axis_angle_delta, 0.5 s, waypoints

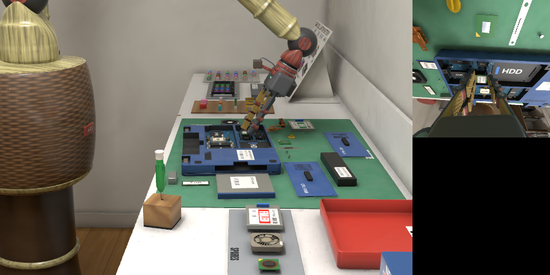R 646 141 50, -48 -14 -87, 35 -94 -4, 28. Base. Camera 939 -1521 511, -24 93 -28, 97 25 -1

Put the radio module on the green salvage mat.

position: 0.0 0.1 2.1; gripper: 2.0
base: 0.0 0.0 0.0
